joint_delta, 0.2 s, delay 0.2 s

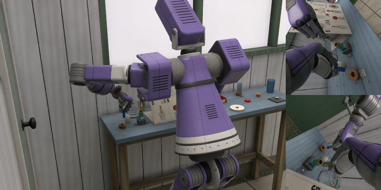R joints 63 19 -51 107 51 -71 -42, 472 64 152, 43 4 -90, -9 100 0, 2, tips 15 34 124, 16 58 126, 6 44 69, -10 40 61. L joints 116 61 -125 115 53 -20 -4, 478 185 108, 38 12 -92, -31 95 0, 7, tips 16 -35 124, 23 -57 125, 7 -57 126, -10 -40 62. Torso joints 471. Base. Camera -1179 708 863, 87 -34 -36, -37 -93 -3

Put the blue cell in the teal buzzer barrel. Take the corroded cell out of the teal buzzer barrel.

R426666571623563521490498t501512497i502488496m500500496r500501496 L474413605550442369639493t500493498i499503499m500505498r500499495 B500500500
